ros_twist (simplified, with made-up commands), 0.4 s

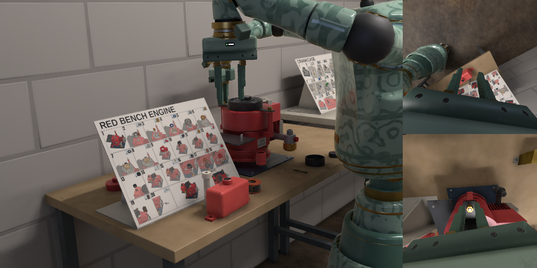R 502 -284 981, 0 0 -100, -50 -86 0, 22. L 468 399 1111, 1 -1 -100, 100 10 1, 34. Base. Camera 458 1359 1263, 8 -97 -24, -100 -7 -5

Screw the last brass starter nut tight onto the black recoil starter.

right_twist: {linear: {x: 0.000, y: -0.001, z: -0.002}, angular: {x: 0.01, y: -0.02, z: 2.10}}
right_gripper: {position: 0.022}
left_twist: {linear: {x: 0.000, y: 0.000, z: 0.000}, angular: {x: 0.00, y: 0.00, z: 0.00}}
left_gripper: {position: 0.034}
cmd_vel: {linear: {x: 0.000, y: 0.000}, angular: {z: 0.000}}
